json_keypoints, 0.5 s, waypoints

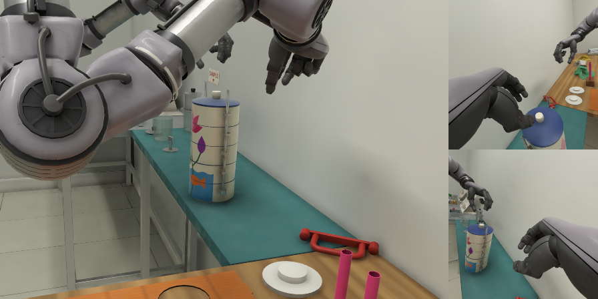R 402 -163 321, 3 52 -85, 74 57 37, 25, tips 15 27 125, 22 67 126, 5 67 126, -11 40 66, -27 38 59. L 399 161 325, 3 -53 -85, -73 57 -38, 37, tips 15 -21 124, 23 -73 126, 5 -72 125, -11 -40 66, -27 -37 59. Base. Camera 40 -828 414, 36 89 -28, 93 -37 5
{"right": {"points": [398.3, -225.4, 423.9, 385.2, -175.6, 313.2, 418.1, -150.2, 329.8], "thumb": [15.4, 27.0, 124.8], "index": [22.2, 66.6, 125.5], "middle": [5.0, 66.9, 125.8], "ring": [-11.3, 39.9, 66.2], "little": [-27.1, 37.8, 59.0]}, "left": {"points": [395.8, 224.2, 426.8, 378.6, 176.9, 314.2, 420.0, 144.9, 335.5], "thumb": [15.0, -20.8, 124.3], "index": [22.8, -72.6, 125.6], "middle": [5.0, -72.1, 125.0], "ring": [-11.3, -40.1, 65.9], "little": [-27.0, -37.4, 59.4]}, "base": [0.0, 0.0, 0.000]}

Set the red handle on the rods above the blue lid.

{"right": {"points": [482.9, -219.8, 263.2, 466.9, -212.9, 142.1, 500.0, -178.7, 149.2], "thumb": [15.4, 25.0, 124.8], "index": [22.2, 68.5, 125.5], "middle": [5.0, 67.9, 125.8], "ring": [-11.3, 39.9, 65.9], "little": [-27.1, 37.8, 59.1]}, "left": {"points": [396.0, 224.6, 426.9, 378.7, 177.5, 314.3, 420.2, 145.3, 335.6], "thumb": [15.4, -20.3, 124.8], "index": [23.3, -72.3, 125.8], "middle": [5.0, -71.4, 125.3], "ring": [-11.3, -39.7, 65.8], "little": [-27.3, -37.3, 58.9]}, "base": [0.2, 0.1, 0.000]}
